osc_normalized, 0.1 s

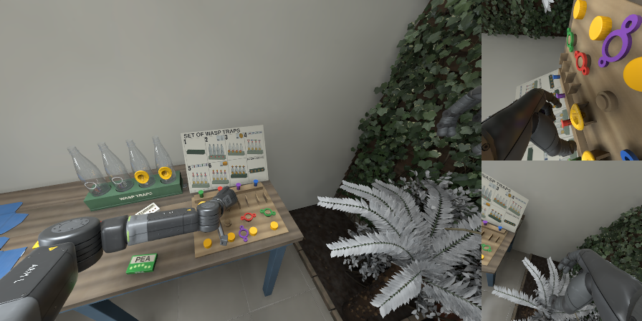R 378 -441 481, 0 0 -100, 100 -8 0, 52, tips 15 13 124, 24 80 125, 7 80 125, -10 40 66, -21 39 59. L 571 78 73, 66 39 -65, -54 84 -5, 49, tips 15 -3 124, 15 -91 126, 6 -43 74, -10 -40 66, -22 -39 60. Base. Head 0 36. Camera 82 -2 644, 81 0 -59, 0 -100 0

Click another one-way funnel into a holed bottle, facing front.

[0.000, 0.000, 0.000, 0.000, 0.000, 0.000, -0.08, 0.000, 0.000, 0.000, 0.000, 0.000, 0.000, 0.000, 0.000, 0.000, 0.000, 0.000, 0.000, 0.000, 0.000, 0.000, 0.009, 0.000, -0.005, 0.019, 0.001, -0.013, -0.02, 0.000, 0.000, 0.000, 0.000, 0.000, 0.000, 0.000, 0.000, 0.000, 0.000, 0.000, 0.000, 0.000, 0.000, 0.000, 0.000, 0.000, 0.000, 0.000, 0.000]
